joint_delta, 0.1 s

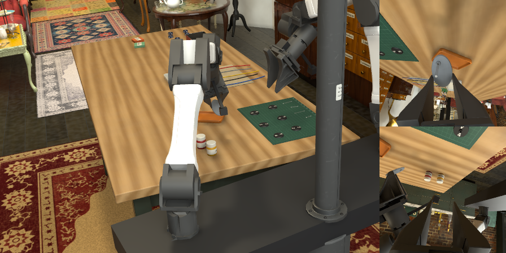R joints 4 12 100 60 40 -88, 405 -171 965, 3 77 -63, -99 -5 -11, 36. L joints 35 52 57 29 97 24, 560 -51 890, 60 -29 -74, 21 96 -19, 33. Camera -771 611 1526, 83 -35 -43, -43 -90 -9

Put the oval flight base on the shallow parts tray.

R500500500500500500499 L506542454463539436495
